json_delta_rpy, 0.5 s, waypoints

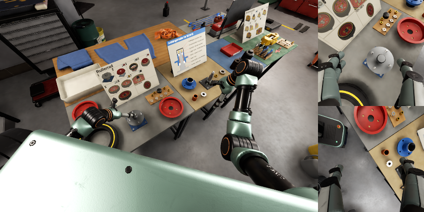R 589 -195 241, 12 23 -96, 94 27 18, 126, tips 0 -75 146, 12 74 147, -12 74 147. L 401 303 168, 60 -10 -79, -16 -99 0, 123, tips 0 71 146, 12 -69 147, -12 -69 147. Base. Camera 119 16 797, 50 12 -86, 23 -97 0

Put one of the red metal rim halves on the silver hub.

{"right": {"position": {"x": 0.4, "y": 0.5, "z": -0.2}}, "left": {"position": {"x": 13.9, "y": 93.2, "z": -54.1}, "rotation": {"roll": 1.4, "pitch": 11.1, "yaw": 14.1}, "grip": 0.89, "thumb": {"thumb_x": 0.0, "thumb_y": -5.7, "thumb_z": -0.8}, "index": {"index_x": 0.0, "index_y": 5.9, "index_z": -0.6}, "middle": {"middle_x": 0.0, "middle_y": 5.9, "middle_z": -0.6}}, "base": {"forward": 0.0, "left": -0.3, "turn_left": 0.0}}
